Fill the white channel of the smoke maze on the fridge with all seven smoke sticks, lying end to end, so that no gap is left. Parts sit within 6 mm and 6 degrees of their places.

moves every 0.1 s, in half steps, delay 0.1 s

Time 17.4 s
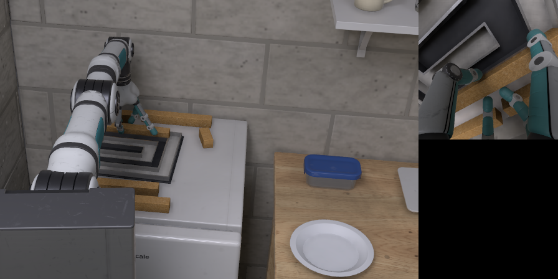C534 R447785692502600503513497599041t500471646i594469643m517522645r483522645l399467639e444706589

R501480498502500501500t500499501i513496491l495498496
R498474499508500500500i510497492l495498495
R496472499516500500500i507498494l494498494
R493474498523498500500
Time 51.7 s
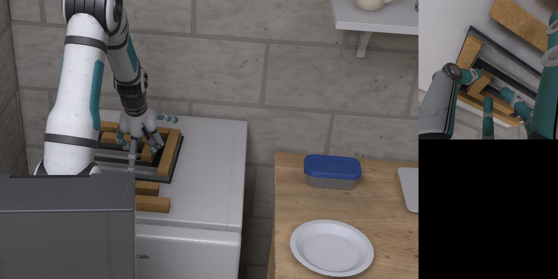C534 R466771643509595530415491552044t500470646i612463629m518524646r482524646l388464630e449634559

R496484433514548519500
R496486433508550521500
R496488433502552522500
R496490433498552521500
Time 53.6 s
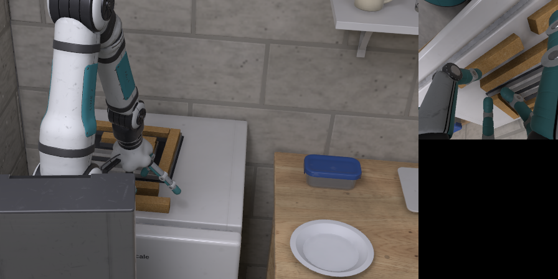C534 R464771605504596527508473596044t500470646i612463629m518524646r482524646l388464630e448623538

hold
hold
R501514502496500501500
R502532506493500504500
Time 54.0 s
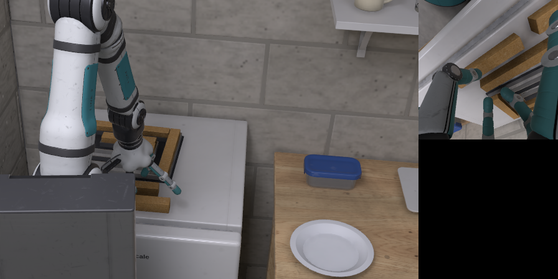C534 R464771605504596526508473596044t500470646i612463629m518524646r482524646l388464630e448623538

R502546508493500504500
R502552506495500504500
R501548502
R501538498498500501500
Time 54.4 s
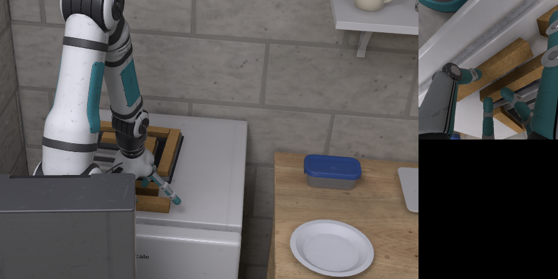C534 R464782607502598522509478597044t500470646i612463629m518524646r482524646l388464630e451628549

R501522498
R501512498
hold
hold
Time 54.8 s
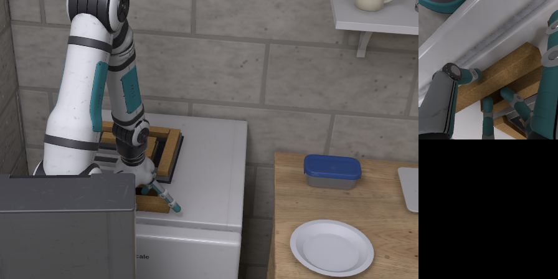C534 R464787607502598521509479597044t500470646i612463629m518524646r482524646l388464630e452632555

R500498500
hold
Rt500501500m499499500r501499500
Rt500505500m497497500r503496500
Rt500508500m495494500r505494500
Rt500510500m494492500r506492500
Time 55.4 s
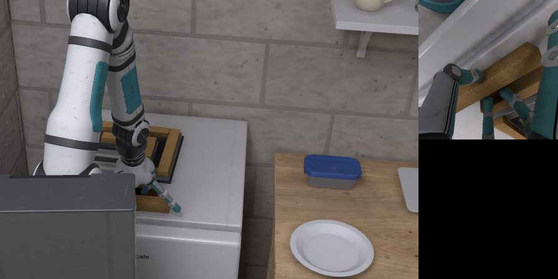C534 R464787607502598521509479597039t500473646i612463629m516523646r484522646l388464630e452632555

Rt500506500m497495500r503496500
Rt500505496i498501502m498497497r502496497l501500501
R501498498t500511493i495502504m496492494r505492494l505502505
Rt500515490i494502505m494489492r507489492l506502505
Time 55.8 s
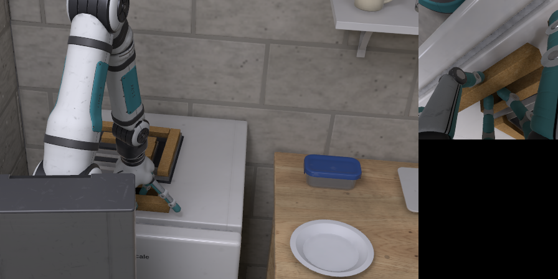C534 R464787607502598521509479597031t500476647i612464630m513519646r487519646l388464630e452632555

R499496498t500514492i494502505m495490494r505490494l506502505
R499490498t500515492i494502505m495490495r504490495l506502505
R501480498i494502505m496490496l506502505
R502464499i494502504r503490496l506502504
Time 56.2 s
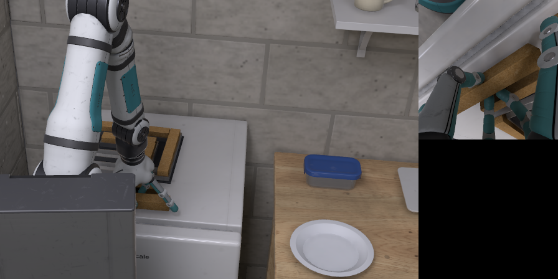C534 R464785607502598521509479597028t500477645i604466636m512518644r489518645l395466636e452631554

R499450502i494502504l505501503
R488444524508500498500i493502504r503489496l503501502
R479448550513500496500i493502504m497490495l505502503
R471462568518502497500i493502504r503489495l505502503
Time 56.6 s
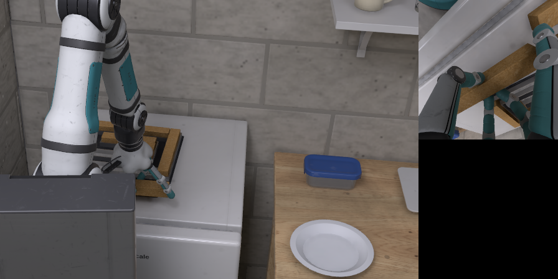C534 R462775610503597525508475597028t500477646i597469641m512518645r488518645l401468640e449627546

R466476580520502498500i494502503r502489495l504501502
R464486585518502499500i495502502l503501502
R464492587515502502500m498490496l503501502
R463496589509500504500
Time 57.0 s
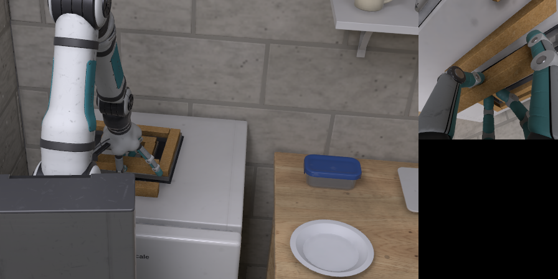C534 R454771628504593537510463592028t500477646i590471645m512518645r488518645l406470643e445627548

R463500589505500505500t500516492r502489495l501500500
R463502589500500506500
R465506583496502507500
R472508570495502505500m499489496l502501501
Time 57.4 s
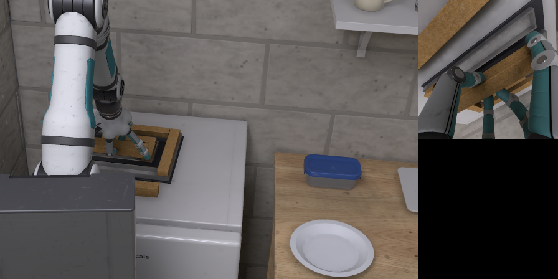C534 R446771648501592538511462592028t500477646i589471645m512518645r488518645l408470644e443633559

R478510554494500502500
R485510535496500501500
R493510519498500501500r501489496l502500501
hold
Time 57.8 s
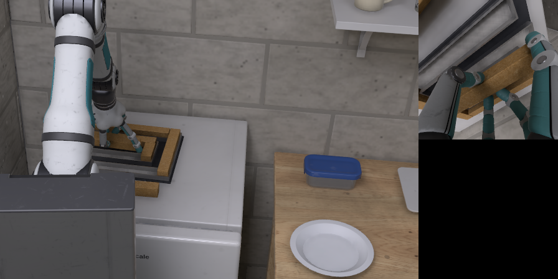C534 R441774658500594534513466593028t500477646i589471645m512518645r488518645l409471645e441639567

hold
hold
R502498499m500489495r500488495
hold
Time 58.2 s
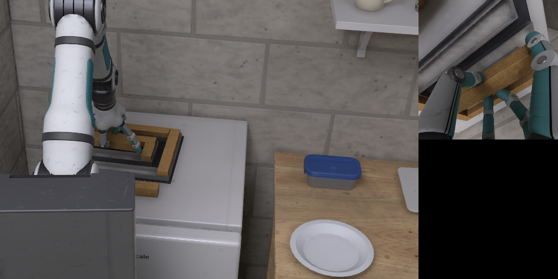C534 R441775659500594534513466593028t500477646i589471645m512518645r488517645l410471645e441640569

R502504499499500502500
R501510498
R501516498498500501500
R501520498
